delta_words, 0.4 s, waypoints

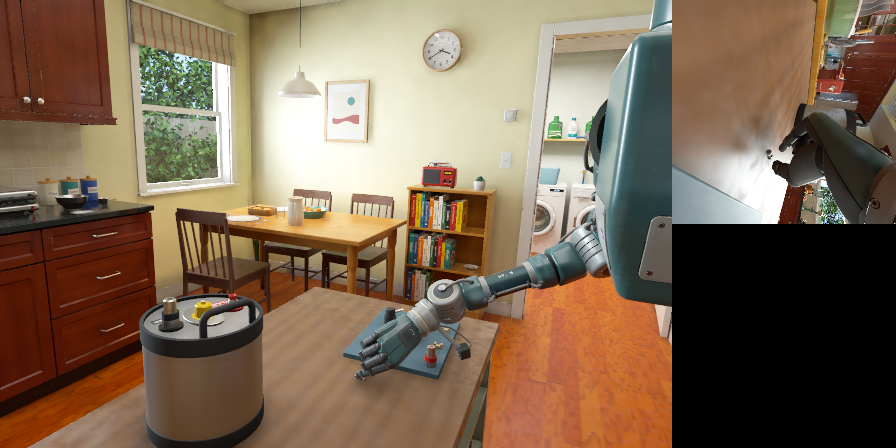R 70 463 816, -69 64 33, -42 1 -91, 6, tips 15 31 124, 16 62 125, 6 44 74, -10 40 66, -21 39 59. Base. Camera 1310, 0 19 98, 100 -2 0

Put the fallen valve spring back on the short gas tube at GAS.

R right 1 down 16 away 1 open 2t500499500i500502500m500500500r500500500l500500500 B500500500
